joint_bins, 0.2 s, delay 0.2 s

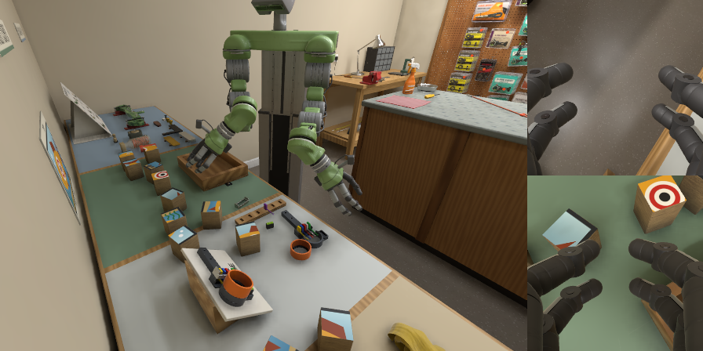R joints -25 40 30 49 78 139 -76, 676 -112 1023, 31 -64 -70, -89 -45 1, 22, tips 18 -19 147, 18 19 147, -18 20 146, -18 -20 146. L joints 4 27 50 28 93 121 -56, 636 422 954, 0 70 -71, 100 0 -1, 67, tips 18 42 146, 18 -41 147, -18 -41 147, -18 41 147. Torso joints 656. Base. Camera 1351 358 1430, -82 -27 -50, -31 95 0

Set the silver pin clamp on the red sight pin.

125 132 125 124 126 128 131 45 128 128 128 128 128 128 128 128 128 128 128 128 131 129 125 128 132 125 129 137 128 128 128 128 128 128 128 128 128 128 128 128 128 116 100 107
